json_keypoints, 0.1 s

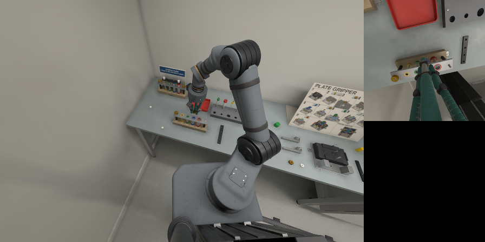R 522 60 132, 1 0 -100, 18 -98 0, 22. Camera 9 165 825, 54 -2 -84, -5 -100 0
{"arm": {"points": [520.3, 59.8, 251.8, 517.9, 81.1, 131.9, 525.3, 39.6, 131.8]}}

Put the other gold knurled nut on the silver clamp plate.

{"arm": {"points": [489.0, 21.7, 260.8, 486.0, 37.8, 140.8, 491.7, 5.8, 140.8]}}
